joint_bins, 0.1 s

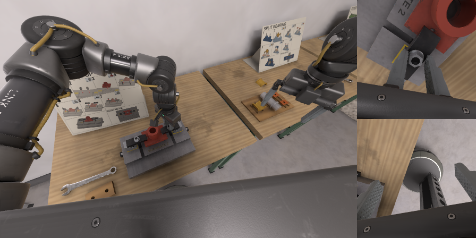R joints 156 56 -138 142 -71 28 -154, 335 -373 313, 0 0 -100, -64 -77 0, 110. L joints 98 -2 -110 101 -69 4 141, 441 0 114, -1 0 -100, 77 64 -1, 26. Torso joints 836. Base. Camera 121 -8 640, 55 -6 -83, -12 -99 0

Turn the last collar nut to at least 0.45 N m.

128 128 128 128 128 128 128 255 128 128 128 128 128 128 128 61 128 128 128 128
